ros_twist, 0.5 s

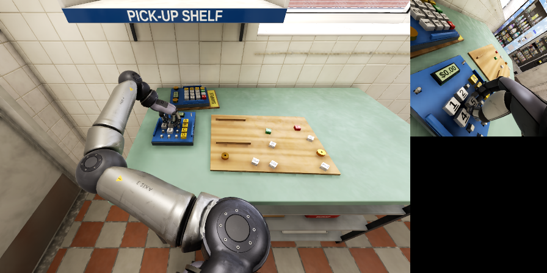R 397 -472 48, 0 0 -100, -92 -39 0, 16, tips 13 25 104, 20 54 105, 5 53 105, -9 36 47. Base. Head -67 45. Camera 83 -76 455, 28 -65 -70, -92 -39 0

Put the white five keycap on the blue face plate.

twist: {linear: {x: 0.000, y: 0.000, z: 0.000}, angular: {x: 0.00, y: 0.00, z: 0.00}}
gripper: {position: 0.023}
thumb: {thumb_x: -0.001, thumb_y: -0.027, thumb_z: 0.007}
index: {index_x: 0.003, index_y: 0.019, index_z: 0.003}
middle: {middle_x: -0.001, middle_y: 0.019, middle_z: 0.005}
ring: {ring_x: 0.000, ring_y: 0.000, ring_z: 0.000}
cmd_vel: {linear: {x: 0.000, y: 0.000}, angular: {z: 0.000}}
head: {pan: 0.00, tilt: 0.00}
